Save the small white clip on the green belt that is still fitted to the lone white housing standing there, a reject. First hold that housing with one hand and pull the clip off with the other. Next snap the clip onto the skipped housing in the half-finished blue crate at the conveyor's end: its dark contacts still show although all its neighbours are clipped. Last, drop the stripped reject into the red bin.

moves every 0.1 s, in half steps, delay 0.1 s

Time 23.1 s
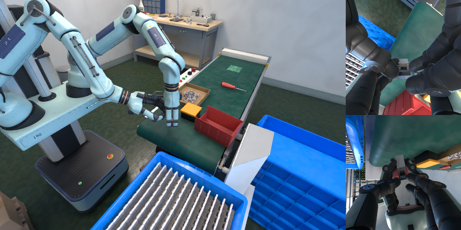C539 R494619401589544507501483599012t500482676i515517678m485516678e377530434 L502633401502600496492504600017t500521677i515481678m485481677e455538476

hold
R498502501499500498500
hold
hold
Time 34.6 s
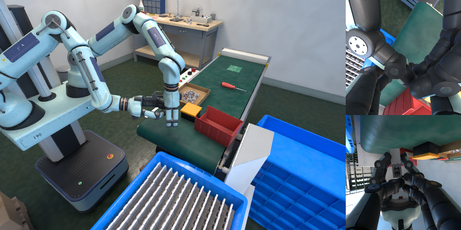C539 R496618405598520508494490599000t500492676i515509678m485505676e382542443 L502633401502600496492504600017t500521676i515481678m485481678e455538476

R498490501
R496492498
R490494498
R483496498
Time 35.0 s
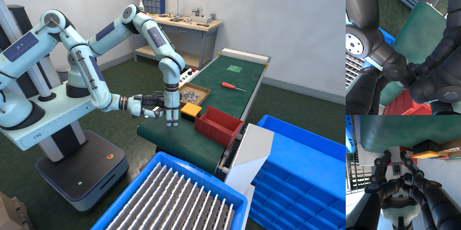C539 R495617404598519508494490599000t500492676i515509678m485505676e381541443 L502633401502600496492504600017t500521676i515481678m485481678e455538476

R469500497
R457502492
R445506484
R440510475500500497500e501494492
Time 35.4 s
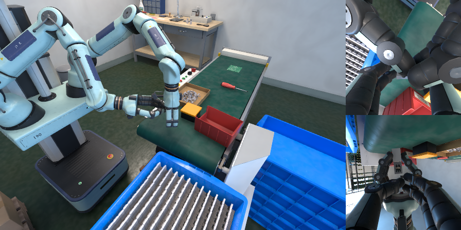C539 R488617403598519507494490599000t500492676i515509678m485505676e379538443 L502633401502600496492504600017t500521676i515481678m485481678e455538476

R453508466501500494500
R472506461
R488504463
R493504472500500497500
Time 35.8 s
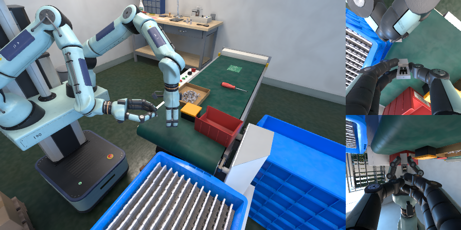C539 R479618396598517507494490599000t500492676i515509679m485505676e382537438 L502633401502600496492504600017t500521676i515481678m485481678e455538476

R496502485
hold
hold
R500498500 Lm500517494
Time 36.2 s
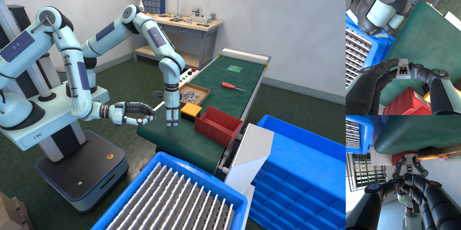C539 R478619393598516507494490599000t500492676i515509679m485505676e383538436 L502633401502600496492504600017t500521676i515481678m485481678e455538476

hold
hold
R520492527497494505500
R542484551492492509500e473498536
R555486550e480508538
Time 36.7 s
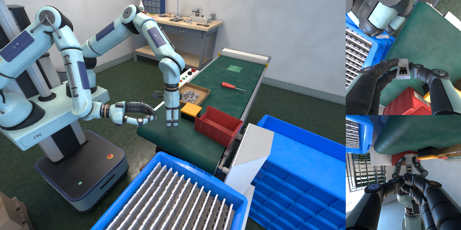C539 R481618397598518510492491599000t500492676i515509679m485505676e381537439 L502633401502600496492504600017t500520676i515481678m485480678e455538476

R556494536498498504500e495516525
R551498520
R540500511500500500500
R526500507
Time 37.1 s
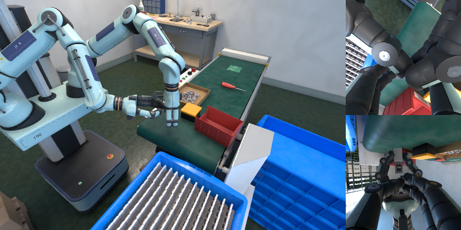C539 R492616404597521511490493599000t500492676i515509679m485505676e381541442 L502633401502600496492504600017t500520676i515481678m485480678e455538476

R517500502
R508502501
R506504501
R503506500
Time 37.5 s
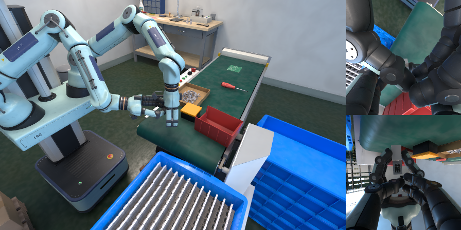C539 R496617404597520511490493599000t500492676i515509679m485505676e382542442 L502633401502600496492504600017t500520676i515481678m485480678e455538476

R500506500
R499504498
R499502498
hold
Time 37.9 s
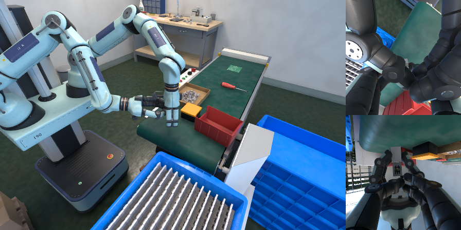C539 R496618404597520511490493599000t500492676i515509679m485505676e383542442 L502633401502600496492505600017t500520676i515481678m485480678e455538476

R497500500
hold
R497500500
R497500500
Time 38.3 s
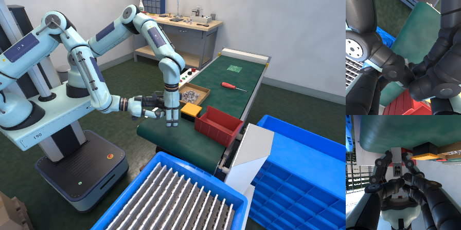C539 R496618404597520511491493599000t500492676i515509679m485505676e382542442 L502633401502600496492504600017t500520676i515481678m485480678e455538476

R496500501
hold
hold
hold
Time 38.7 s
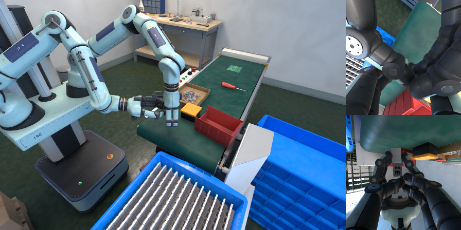C539 R495618404597520511491493599000t500492676i515509679m485505676e382542442 L502633401502600496492504600017t500520676i515481678m485480678e455538476

R500496500
R500494500
R499492498
R496494498
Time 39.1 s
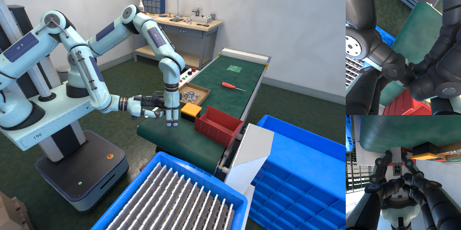C539 R495617404597520511490493599000t500492676i515509679m485505676e382541442 L502633401502600496492504600017t500520676i515481678m485480678e455538476

R492494499
R485496497
R471498493
R457502489500502500500
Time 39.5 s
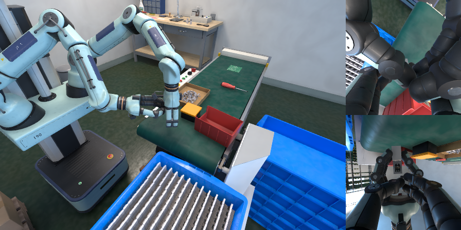C539 R492616404597520511490493599000t500492676i515509679m485505676e380539442 L502633401502600496492504600017t500520676i515481678m485480678e455538476

R445508484503504497500
R441512476506506495500e501496494
R455510468506504495500e511500485
R473508465
